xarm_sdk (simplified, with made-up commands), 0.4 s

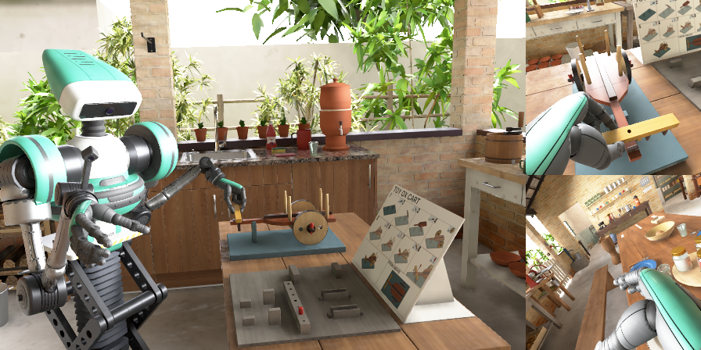R 523 -327 351, 91 23 -34, 27 -96 8, 96, tips 15 -12 123, 21 106 124, 4 106 125, -13 107 122, -28 104 102. L 145 510 145, 34 -37 -86, -76 -65 -1, 6, tips 15 -33 124, 15 -62 125, 7 -44 63, -10 -43 56, -22 -42 51. Base. Camera 1150 -837 603, -54 82 -19, 84 54 -4
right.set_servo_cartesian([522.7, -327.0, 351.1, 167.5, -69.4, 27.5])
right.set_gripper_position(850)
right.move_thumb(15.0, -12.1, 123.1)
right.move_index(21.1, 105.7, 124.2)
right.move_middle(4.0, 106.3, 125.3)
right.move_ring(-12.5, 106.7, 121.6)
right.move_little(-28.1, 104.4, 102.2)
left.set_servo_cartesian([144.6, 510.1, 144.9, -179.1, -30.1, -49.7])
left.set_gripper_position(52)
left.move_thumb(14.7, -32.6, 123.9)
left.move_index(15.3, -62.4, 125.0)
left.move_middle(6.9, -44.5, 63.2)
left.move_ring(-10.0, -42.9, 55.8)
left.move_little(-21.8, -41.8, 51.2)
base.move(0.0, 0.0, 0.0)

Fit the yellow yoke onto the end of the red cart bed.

right.set_servo_cartesian([522.9, -327.0, 351.0, 167.6, -69.4, 27.5])
left.set_servo_cartesian([143.8, 509.6, 138.2, -179.9, -32.4, -48.8])
left.set_gripper_position(0)
left.move_thumb(16.0, -45.7, 120.0)
left.move_index(17.4, -50.3, 121.4)
left.move_ring(-10.1, -43.2, 55.6)
left.move_little(-21.2, -41.0, 51.4)
